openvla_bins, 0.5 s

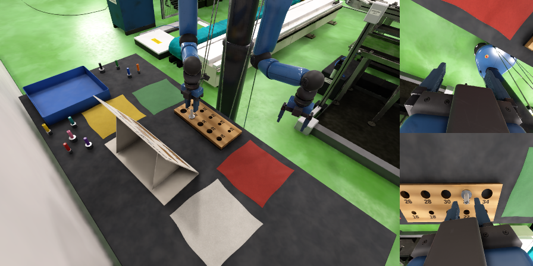R -39 -126 1031, -4 67 74, -81 -46 37, 37. L 405 -44 943, -3 66 75, -86 -41 32, 94. Base. Camera 786, 3 -66 -75

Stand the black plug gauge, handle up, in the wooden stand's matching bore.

121 125 128 128 129 129 102 128 128 128 128 128 128 255 128 128 128
